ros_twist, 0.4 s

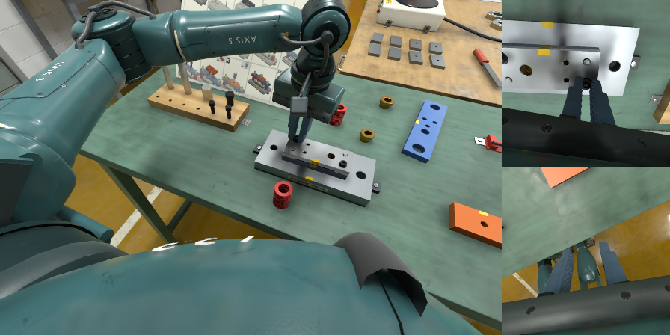R 309 -266 146, 0 0 -100, -23 -97 0, 36. L 456 85 75, 2 1 -100, 17 98 2, 12. Base. Head 24 52. Camera 98 31 409, 56 25 -79, 41 -91 0

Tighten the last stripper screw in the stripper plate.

right_twist: {linear: {x: 0.000, y: 0.000, z: 0.000}, angular: {x: 0.00, y: 0.00, z: 0.00}}
right_gripper: {position: 0.036}
left_twist: {linear: {x: 0.001, y: 0.000, z: -0.001}, angular: {x: 0.02, y: 0.02, z: -2.16}}
left_gripper: {position: 0.000}
cmd_vel: {linear: {x: 0.000, y: 0.000}, angular: {z: 0.000}}
head: {pan: 0.00, tilt: 0.00}
